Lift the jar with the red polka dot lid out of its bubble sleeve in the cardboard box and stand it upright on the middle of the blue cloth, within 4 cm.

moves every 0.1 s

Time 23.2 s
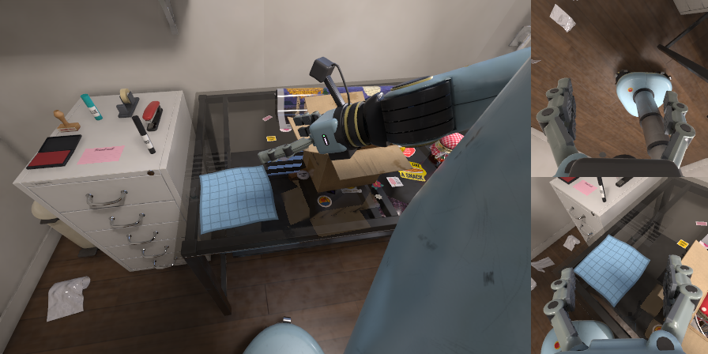C549 R509573337433558547560505580104e618503307 L380574245500600499560500580104e440542201

hold
R500498500e500498500 L500498500
R500492500e500493500 L500492500e500493500
R500485500e500486500 L500485500e500485500
R500479499e500479501 L500478500e500480500
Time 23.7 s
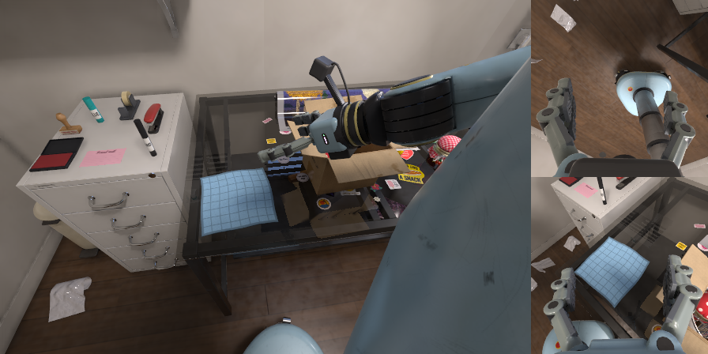C549 R509572337433558547560505580104e618504307 L380573245500600499560500580104e440543201

R501474499e499471509 L500474500e499478501
R501474500e499471510 L500474500e499478501
R500477501e499476503 L500477500e500478500
R500478500e500479500 L500478500e500478500
R500477499e500478501 L501478499e500479500
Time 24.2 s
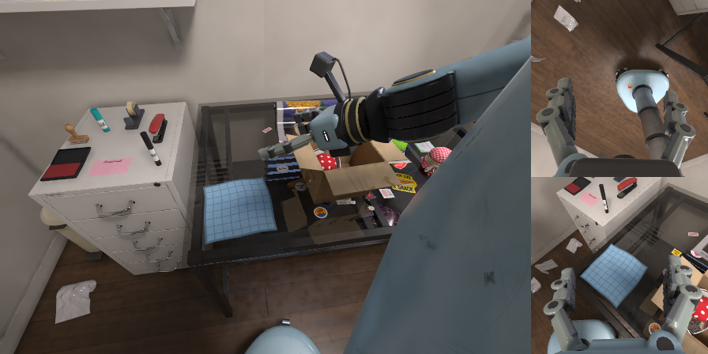C549 R509571337433558547560505580104e618501310 L380572246500600499560500580104e440542202

R500478500e500479501 L500479499e500479500
R500480500e500480498 L500480500e500479500
R500481500e501482496 L500480500e500479500
R501480500e501481497 L500480500e501479500
R501478500e500479499 L500479499e500479500
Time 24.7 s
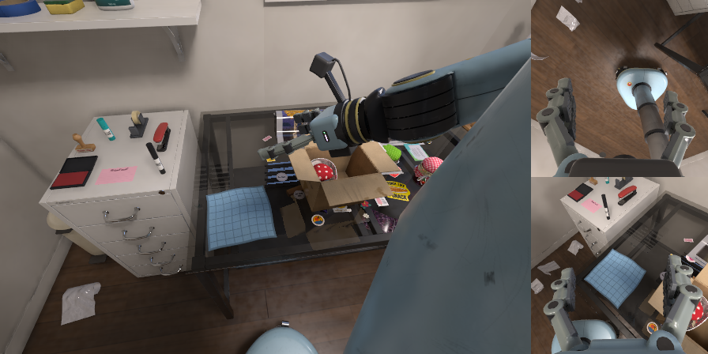C549 R509571337433558547560505580104e618502310 L380572246500600499560500580104e440543202

R500479500e500480498 L500479500e500479500
R500483500e501486491 L500482500e501480499
R500489500e502493487 L501489500e502484499
hold
hold
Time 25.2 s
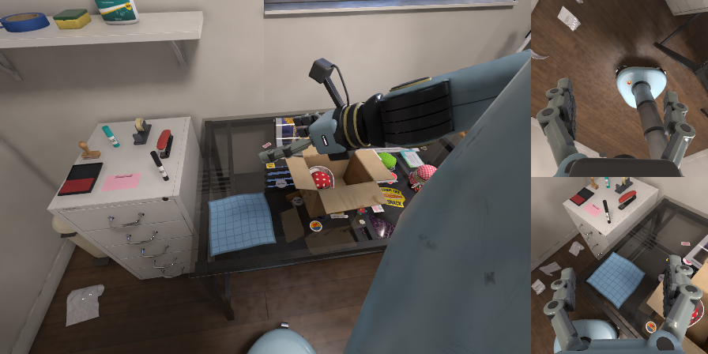C549 R509573337433558547560505580104e618504306 L380574246500600499560500580104e440542201

hold
hold
hold
R506505506497505500500
R512512513493512501500
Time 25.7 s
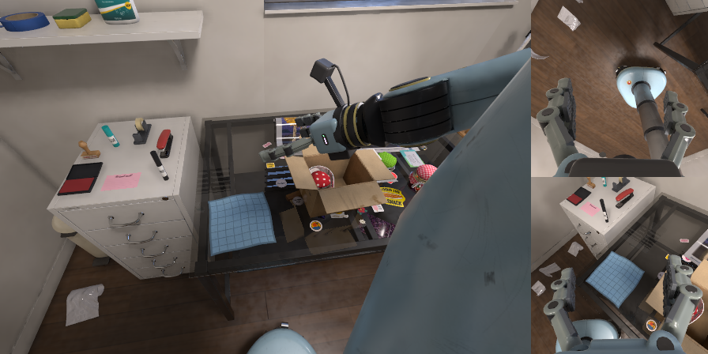C549 R511574339435559548564508576104e618504307 L380574246500600499560500580104e440542201

R518520522489520501500
R525525528486526501495
R531529530484530502500
R534530530483533503481
R536530527484535503500
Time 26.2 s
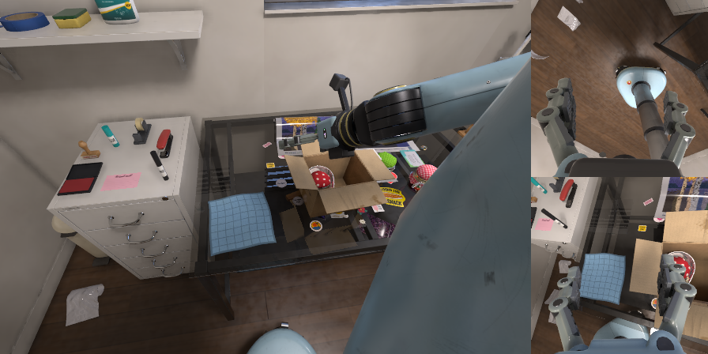C549 R525589354460572557592527530088e616508307 L380574246500600499560500580104e440542201

R537529523485536503480
R538528519486537503500
R537526516487536503500
R534522511489533503500
R529519507491529503500
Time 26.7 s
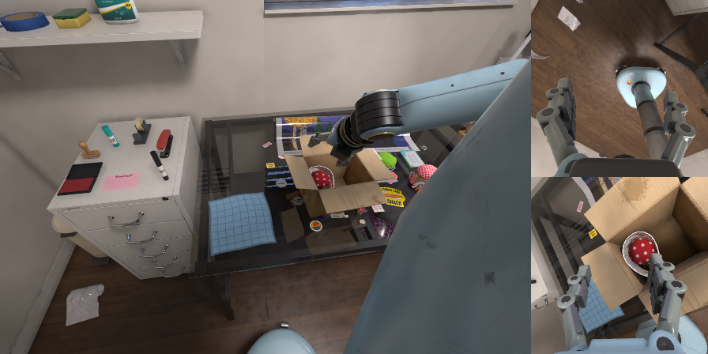C549 R544603362491584554587532464074e613513307 L380574245500600499560500580104e440542201

R522514504493522502500
R514508502496515501500
R507503500498508500500
hold
hold
hold
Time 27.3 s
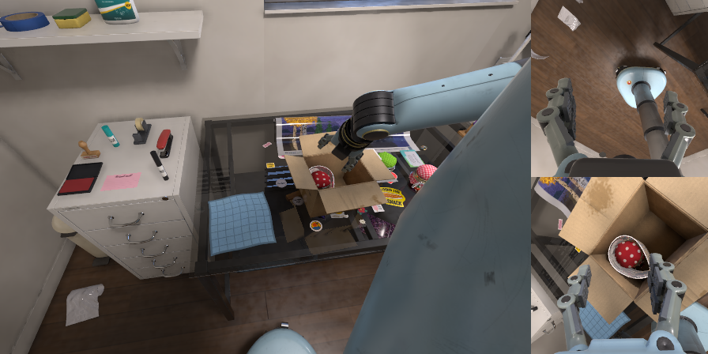C549 R549606363500587550578531446074e611515307 L380574246500600499560500580104e440542201

hold
R500506503498501500500
R500513506495502499500
R500517507491502498500
R500518507488503498500
R500518506486504498500
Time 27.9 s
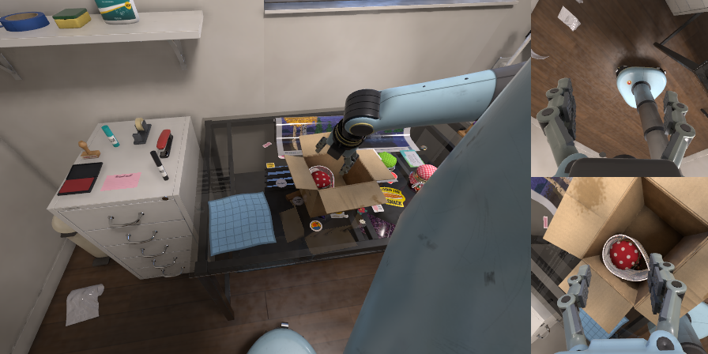C549 R549613366503592540577523440074e606521307 L380574246500600499560500580104e440542201

R501517505484505498500
R501518505484505498500
R500520504485504498500
R499525503488503498500
R499528502492502499500
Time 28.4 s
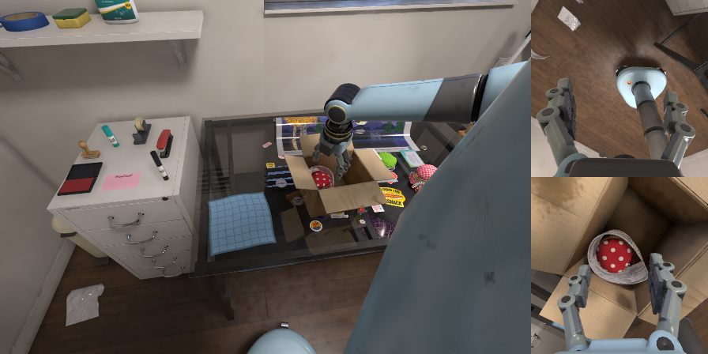C549 R549624368509599513572503431074e594531310 L380574245500600499560500580104e440542201

R500525501
R500518500500501500500
R501509500
hold
hold
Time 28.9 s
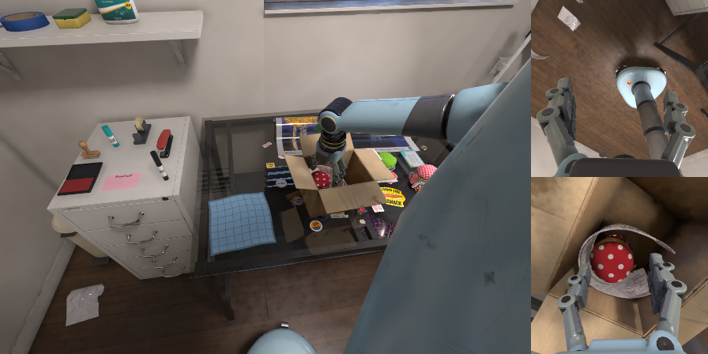C549 R549633368510599510571500430074e587536309 L380574246500600499560500580104e440542201

hold
hold
hold
R500505499
R500509499
R500509499
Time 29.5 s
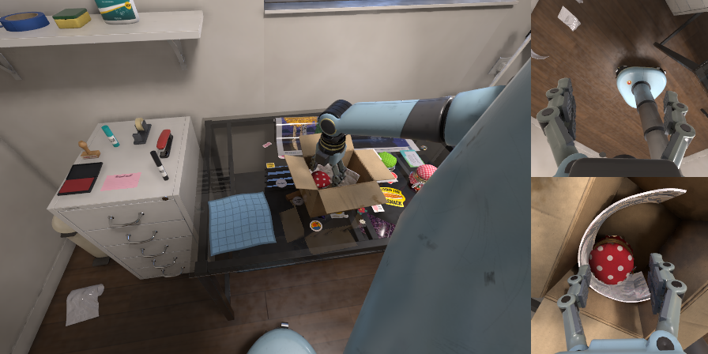C549 R549634368510599510571500430074e586537308 L380574246500600499560500580104e440542201

R499506500
R499504502
R497502504
R496503504
R495505504
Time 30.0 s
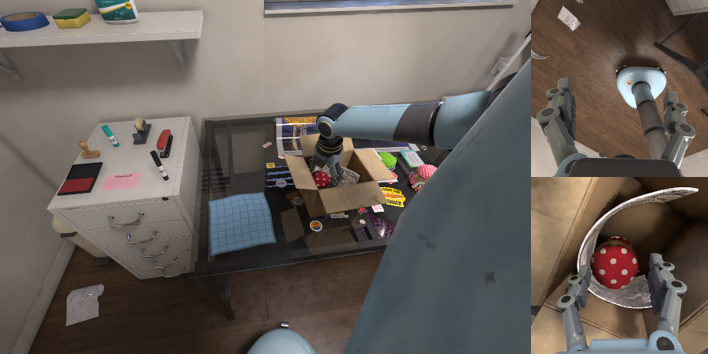C549 R548637369510599510571500430074e582538309 L380574246500600499560500580104e440542201

R496508503
R498508502
R500505501
hold
hold
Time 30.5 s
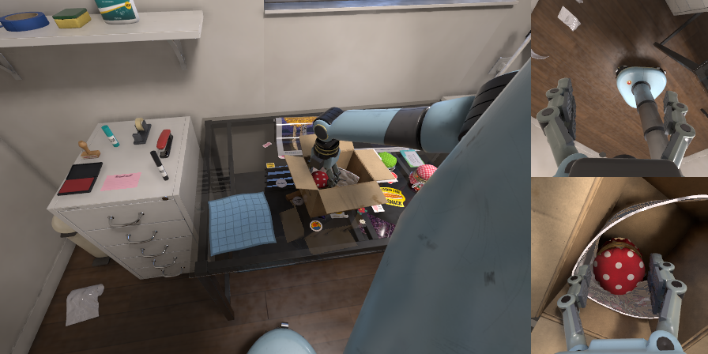C549 R547640370510599510571500430074e579540309 L380574246500600499560500580104e440542201

hold
R500499500500500500467
hold
R500500500
hold
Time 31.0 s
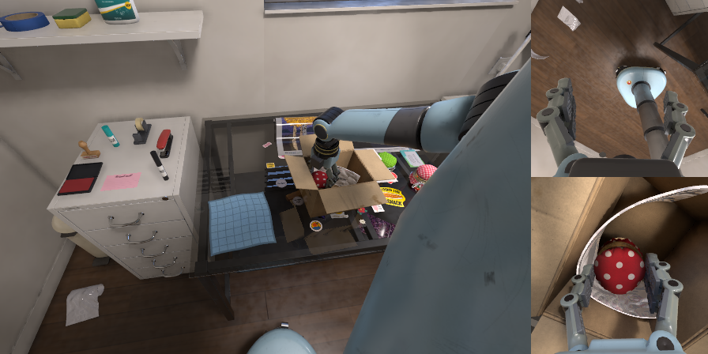C549 R547640370510599510571500430065e579540309 L380574246500600499560500580104e440542201

hold
hold
R500495499
R500487499
R501474500
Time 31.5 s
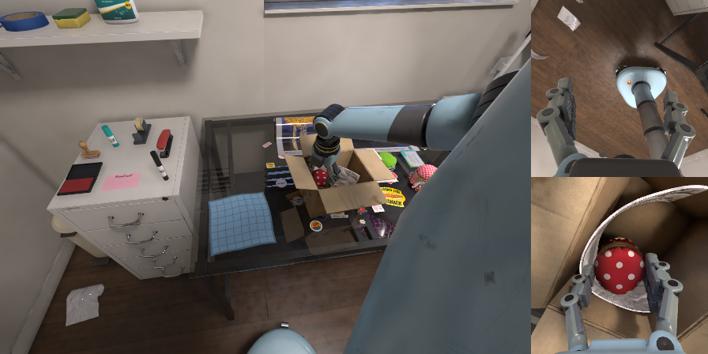C549 R547638370510599510571500430064e581539309 L380574245500600499560500580104e440542201

R503462499
R504454498
R506450498
R504448498
R501447499499499499500
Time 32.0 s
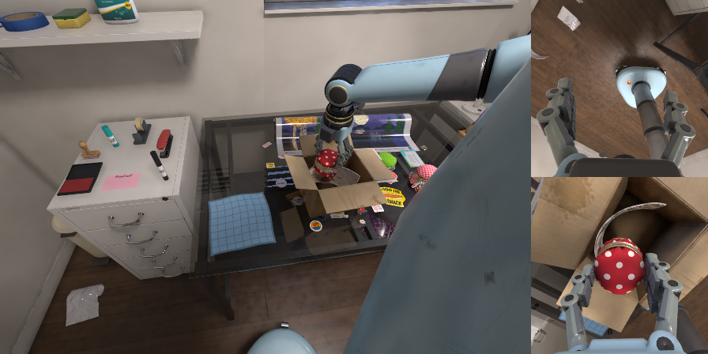C549 R549615370509599511571501430064e597524316 L380574245500600499560500580104e440542201

R498450499
R496455499
R494464498
R492475497
R493486498
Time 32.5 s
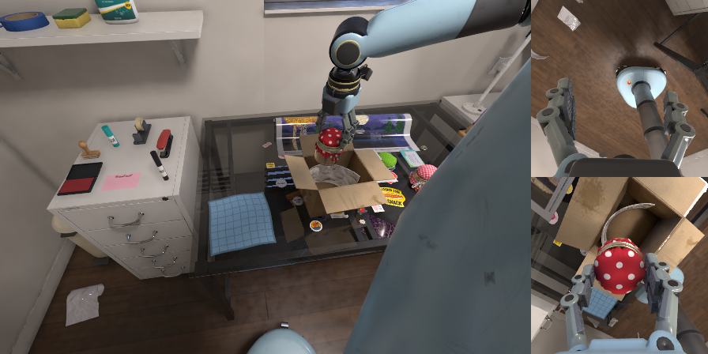C549 R546594369510599510571500430064e603502329 L380574245500600499560500580104e440542201

R496493499
hold
R500499500
hold
R494499498
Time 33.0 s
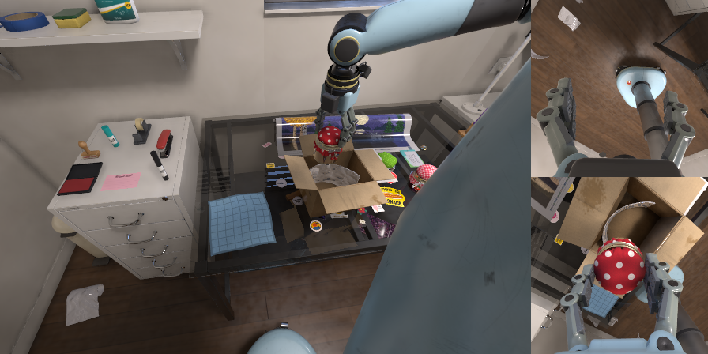C549 R545593369510599510571500430064e603501330 L380574246500600499560500580104e440542201

R486498494
R474498490500499500500
R462498485500497500500
R453499482500496500500
R449499480501495501500
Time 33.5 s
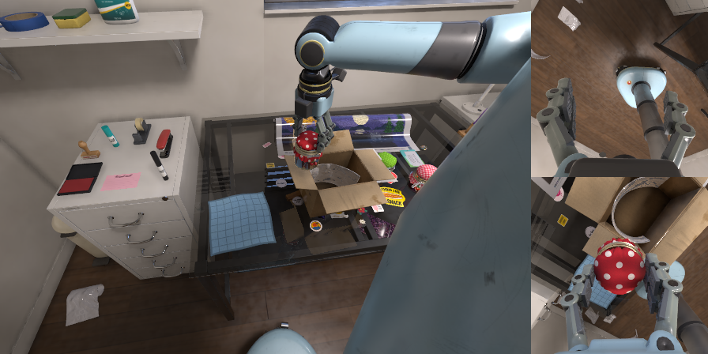C549 R527593362510599510574499433064e593523320 L380574245500600499560500580104e440542201

R448501480501493501500
R448504480500492501500
R449510480500492501500
R450516481500492501500
R453524482500492500500
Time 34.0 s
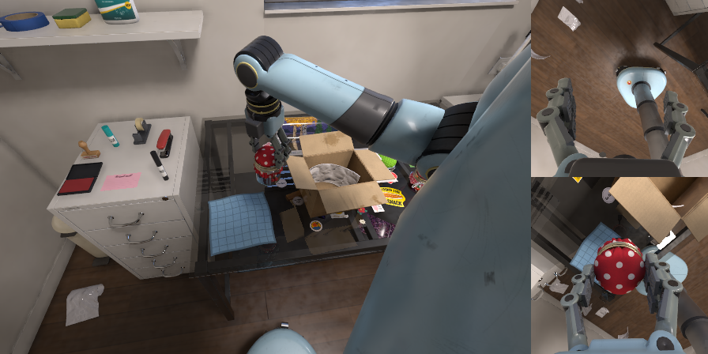C549 R501598352508599511583500445064e565547303 L380574246500600499560500580104e440542201

R457530483500493501500
R463537485501494501500
R469543488501495501500
R476547491
R482550493500499501500
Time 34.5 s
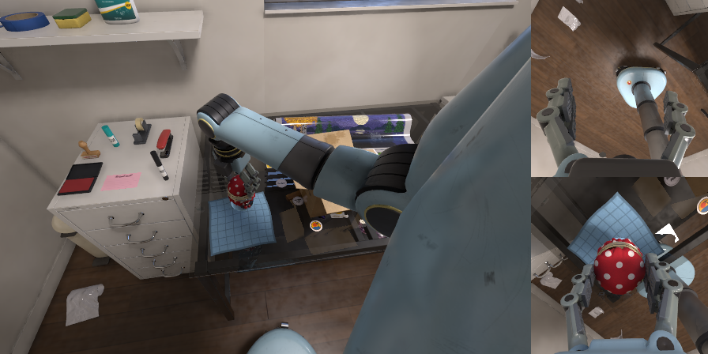C549 R483620345507599512588499452064e543553290 L380574246500600499560500580104e440542201

R489549496
R496544498
R500533500
R502522500
R502514501
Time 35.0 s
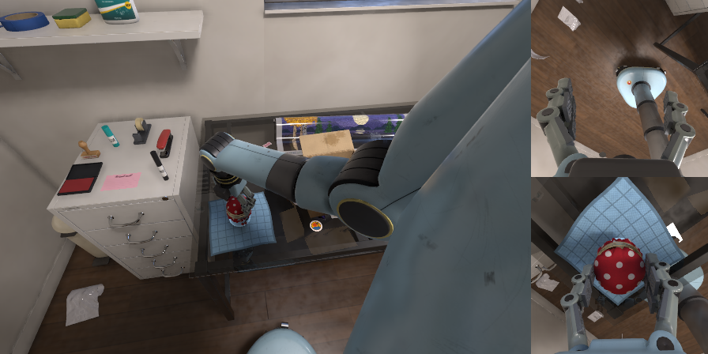C549 R481638344507599512588500453064e535552290 L380574245500600499560500580104e440542201

R502510501
R501507501
hold
hold
hold
R502502499500500500524
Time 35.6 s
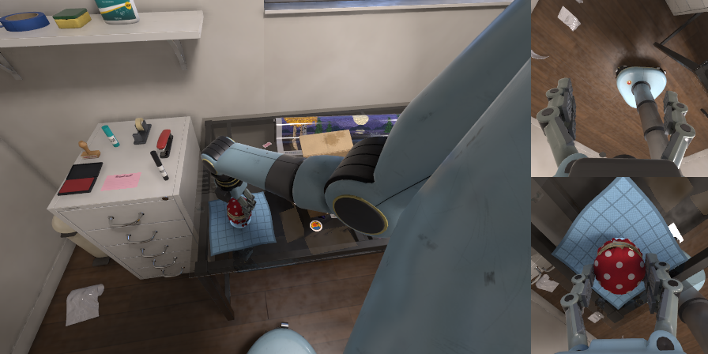C549 R481641344507599512588500453064e534551291 L380574246500600499560500580104e440542201

hold
hold
R500500500
hold
hold
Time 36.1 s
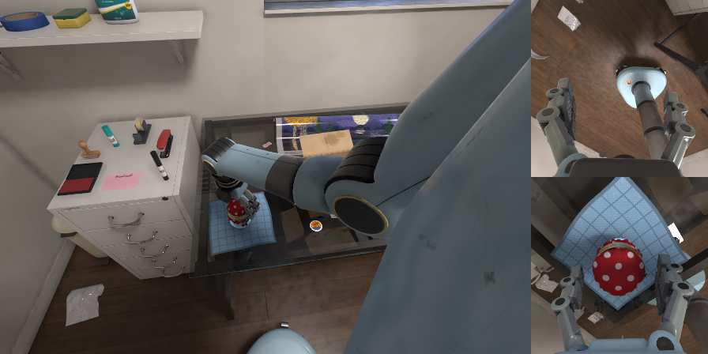C549 R481642344507599512588500453088e534551291 L380574246500600499560500580104e440542201

R500498500
R500491499
R500482497
R500472495501500502500
R500467494503499505500
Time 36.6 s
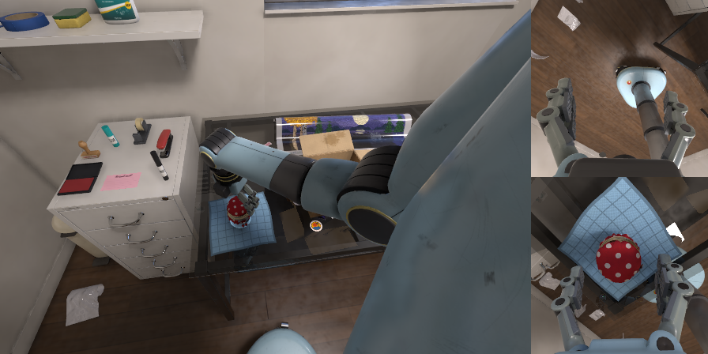C549 R481633343504599514588503453088e537553289 L380574246501600499560500580104e440542201

R501469494506499508500
R503475495508499511500
R504480495509499514500
R505483495510498515500
R505484495510498514500
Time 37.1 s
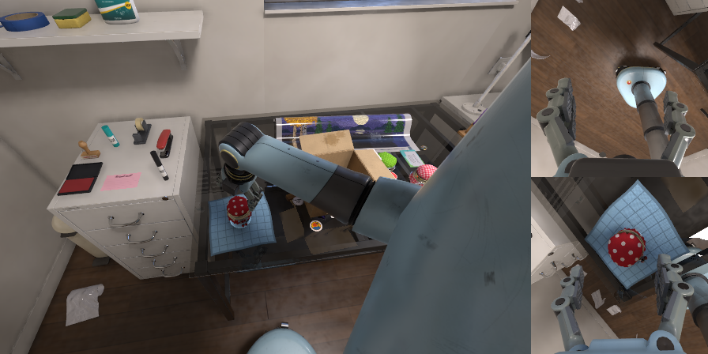C549 R483621340482594528586529457088e554554278 L380574246501600499560500580104e440542201

R506483495509499514500
R507483494509499513500
R508483493508499512500
R508484493506499509500
R507486495504500505500
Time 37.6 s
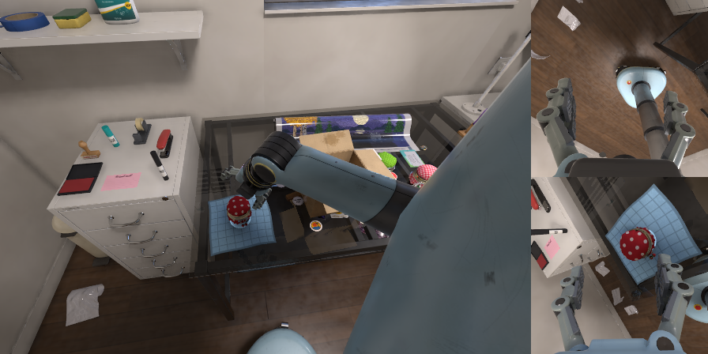C549 R486613337465585539579549463088e571552270 L380574246501600499560500580104e440542201

R504491497502500502500
hold
hold
hold
hold
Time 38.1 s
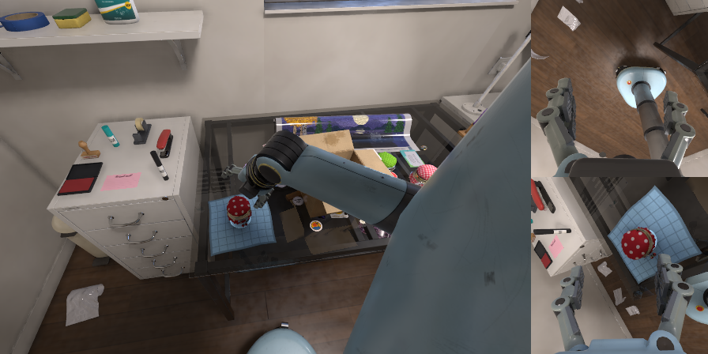C549 R487611337464584541578551464088e573551269 L380574246500600499560500580104e440542201

hold
hold
hold
hold
hold
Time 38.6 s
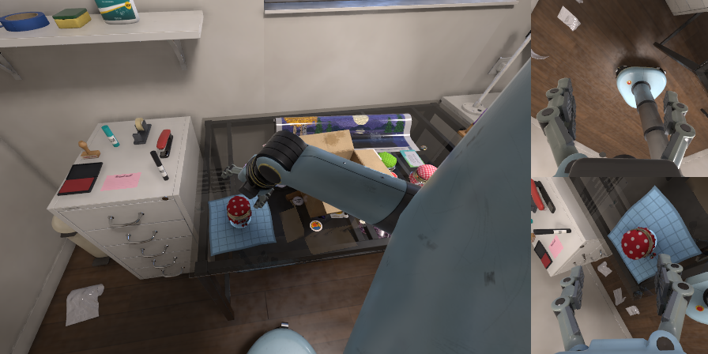C549 R487611337464584541578551464088e573551269 L380574246500600499560500580104e440542201

done
